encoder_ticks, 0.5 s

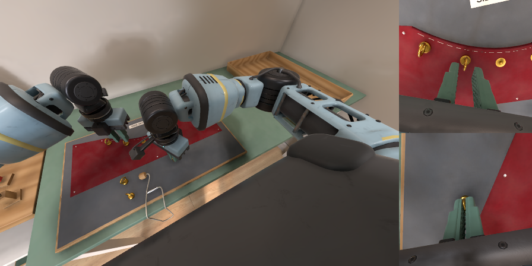R joints 111 23 -85 112 80 -95 -32, 430 -54 35, -1 -1 -100, 87 49 -1, 4. L joints 113 21 -78 84 79 -97 38, 568 86 62, 1 0 -100, -41 -91 0, 21. Torso joints 315. Base. Camera 208 -34 447, 53 -28 -80, -46 -89 0
3311,2314,1082,3321,2963,968,1689,4,3331,2282,1159,3005,2948,946,2479,21,315,0,0,2048

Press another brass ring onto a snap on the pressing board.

3340,2316,1114,3322,3005,939,1734,0,3314,2475,1182,3364,3002,913,2425,21,316,0,0,2048
